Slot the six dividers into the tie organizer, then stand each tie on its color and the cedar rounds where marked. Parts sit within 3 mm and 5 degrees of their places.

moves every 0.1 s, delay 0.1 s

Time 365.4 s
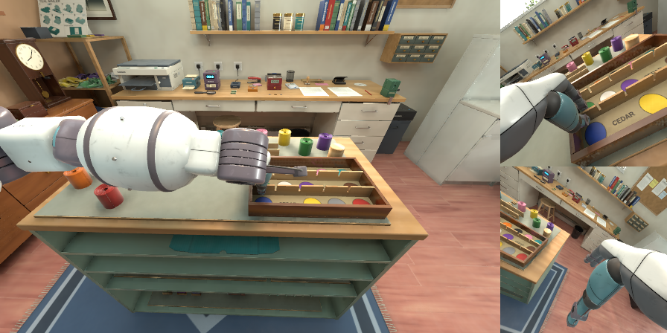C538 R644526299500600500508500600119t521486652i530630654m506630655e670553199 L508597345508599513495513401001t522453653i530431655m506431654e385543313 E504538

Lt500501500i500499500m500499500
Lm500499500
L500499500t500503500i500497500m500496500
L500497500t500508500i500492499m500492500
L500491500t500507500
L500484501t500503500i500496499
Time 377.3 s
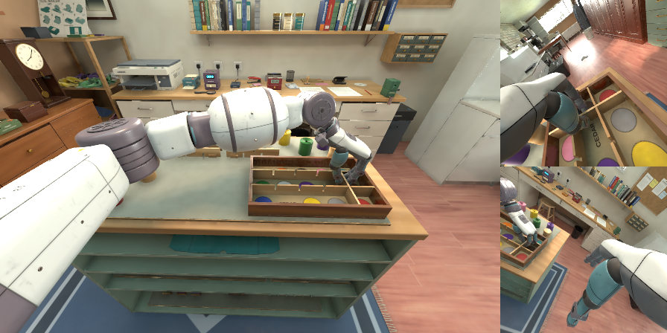C538 R644526299500600500508500600119t521486652i530630654m506630655e670552199 L572597353508600499400508505004t521455653i529431655m505431654e433554328 E504538

Lt500503500i500496500m500496500
L500498500t500507500i500492500m500492500
L500491500t501506500
L499482501500498500500t501503500
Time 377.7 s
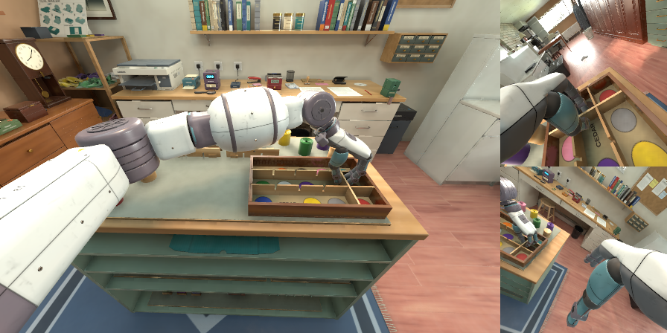C538 R644526299500600500508500600119t521486652i530630654m506630655e670552199 L572596352508600499400508505014t521460653i529426655m505425654e433554328 E504538

L494473504500493500500
L487470507500487500500e484476500
L479474513500483500500e476475498
L473483517500481500500e471479496
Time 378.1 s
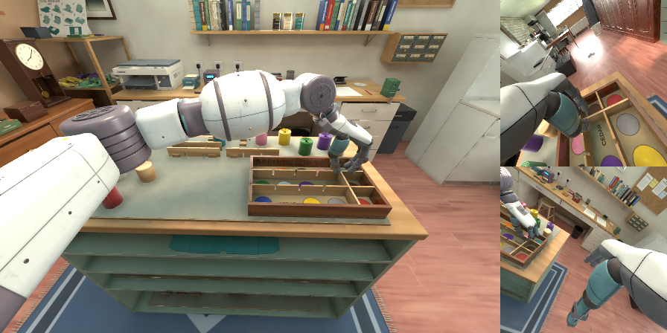C538 R644526299500600500508500600119t521486652i530630654m506630655e670552199 L568586355508600500401508492018t521461653i529423655m505423654e430548328 E504538

L469490519500480500500e470484495
L468494520500480500500e470487494
L468496520500480500500e471489493
L468497520500480500500e474490493
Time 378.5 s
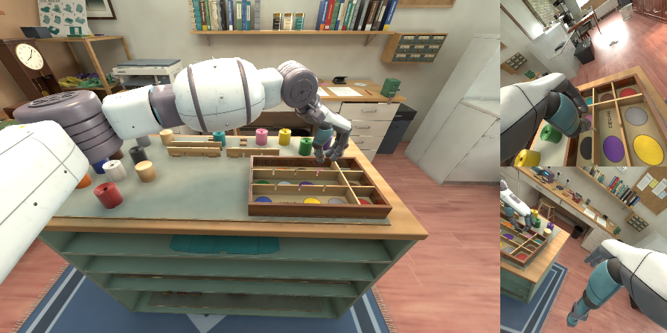C538 R644526299500600500508500600119t521486652i530630654m506630655e670553199 L556582363508600502407508465018t521461653i529423655m505423654e418541326 E504538

L468499520500480501500e476492493
L467501521500480501500e480494494
L468500521500480500500e479493493
L468500520500480500500
